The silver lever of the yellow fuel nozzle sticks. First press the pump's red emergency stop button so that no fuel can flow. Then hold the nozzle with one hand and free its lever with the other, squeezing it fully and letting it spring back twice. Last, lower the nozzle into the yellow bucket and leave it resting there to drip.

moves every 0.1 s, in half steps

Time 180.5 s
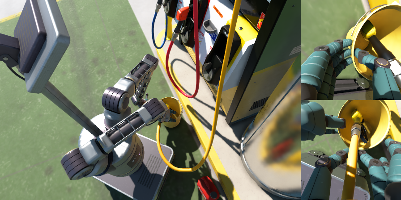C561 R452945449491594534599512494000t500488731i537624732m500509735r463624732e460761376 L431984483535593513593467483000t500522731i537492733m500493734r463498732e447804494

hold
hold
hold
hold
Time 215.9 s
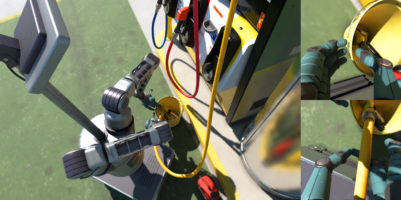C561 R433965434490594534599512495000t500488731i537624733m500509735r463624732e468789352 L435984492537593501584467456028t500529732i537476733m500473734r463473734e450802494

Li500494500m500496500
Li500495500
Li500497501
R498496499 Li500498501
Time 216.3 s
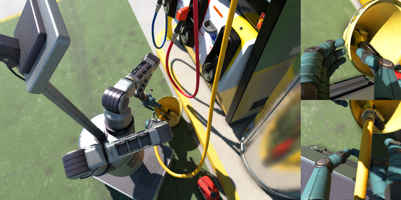C561 R433965434490593534599512495000t500488731i537624733m500509735r463624732e469789352 L435984492537593501583467456036t500534732i537468734m500469734r463469735e450802494

R501496498 L497498501
R503496499
R503496499 L495498502i500501501
R505496498 L497498501
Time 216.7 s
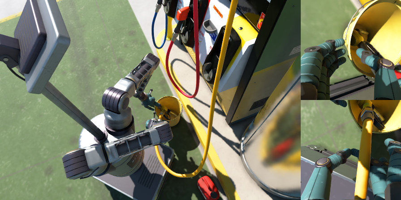C561 R434965434490593534599512495000t500488731i537624733m500509735r463624732e469789352 L435984493537593501583467456036t500534732i537468735m500469734r463469735e450802494

R507496499
R507496499 Li500502500
R505496498
R504496497 Li500502499
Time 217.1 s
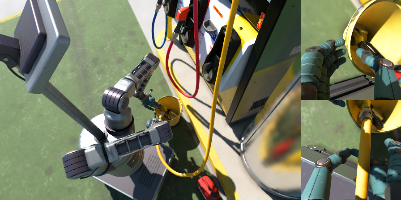C561 R435965434490593534599512495000t500488731i537624733m500509735r463624732e469788353 L435984493537593501583467456036t500534732i537468735m500469734r463469735e450802494

R501496498 Li500502499
R501496498
hold
hold
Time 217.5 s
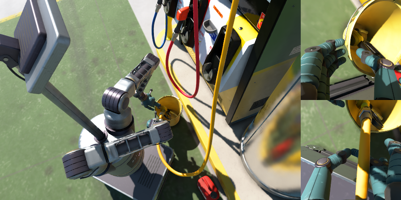C561 R436965434490593534599512495000t500488731i537624733m500509735r463624732e469788353 L435984492537593501583467456036t500534732i537468735m500469734r463469735e450802494

R496496498 Li500503499
hold
hold
hold
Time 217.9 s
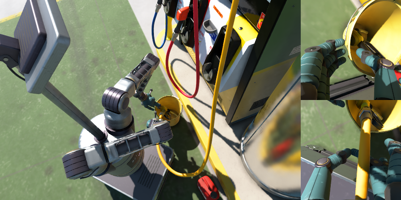C561 R436965434490593534599512495000t500488731i537624733m500509735r463624732e469788353 L435984492537593501583467456036t500534732i537468735m500469734r463469735e450802494

Li500503499
hold
Li500504499
hold
hold
hold
hold
hold
hold
Li500504499
hold
hold
hold
Li500505499
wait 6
L497496496500496500500
L495496493500490500500t500498500i500502500m500502500r500502500
L492496489501482498500t500497499m500501500
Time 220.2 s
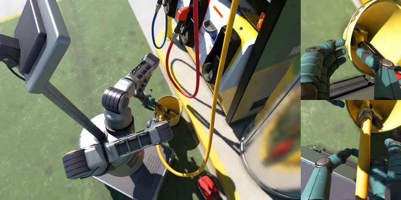C561 R436965434490593534599512495000t500488731i537624733m500509735r463624732e469788353 L434984492537593502585467459036t500533732i537469735m500470734r463470735e450802494

L491494487501478498500t500494498i500503499m500502499r500503499
L491496487500480500500t500491497i500505498m500504499r500504499
L493496492500484500500t500487496i500508498m500507498r500507498
hold
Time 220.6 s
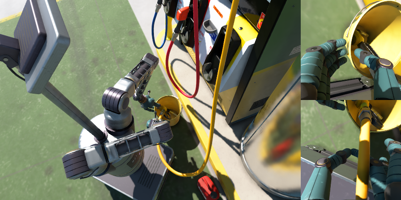C561 R436965434490593534599512495000t500488731i537624733m500509735r463624732e469788352 L433984490536593508590467471023t500525729i537474733m500474733r463474734e448802495

L496496498t500492498i500505499m500505499r500505499
L500498500500500500500t500508504i500497502m500498502r500497502
Lt500506504i500496502m500498502r500498502
Lt500502503m500501501r500502501
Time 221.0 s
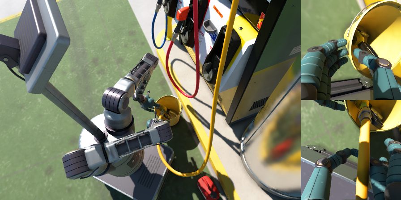C561 R436965434490593534599512495000t500488731i537624733m500509735r463624732e469788352 L433984490536593508590467472018t500522730i537476734m500476734r463476734e448803495

L498496499m500504500
Lt500496500m500504500r500505500
Lt500496500m500504500r500504500
Lt500496500m500504500r500504500
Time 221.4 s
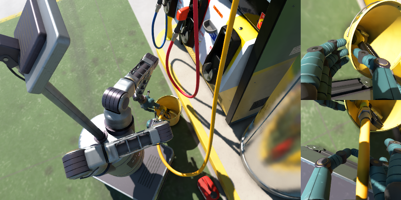C561 R436965434490593534599512495000t500488731i537624733m500509735r463624732e469788352 L433984490536593508590467472014t500522731i537474735m500479734r463480734e448802495

Lt500496500m500504500r500505500
Lt500496500m500504500r500504500
Lt500496500m500504500r500504500
Lt500496500m500499500r500505500
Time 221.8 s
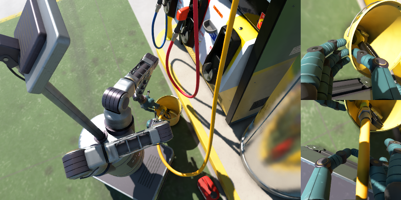C561 R436965434490593534599512495000t500488731i537624733m500509735r463624732e469788352 L433984490536593508590467472006t500517731i537474735m500483734r463485734e448802495

Lt500500501
Li500501500m500501500r500501500
Lt500496498i500503499m500504499r500501499
Lt500490495i500506498m500507498r500503498
Lt500486493i500508497m500509497r500506497
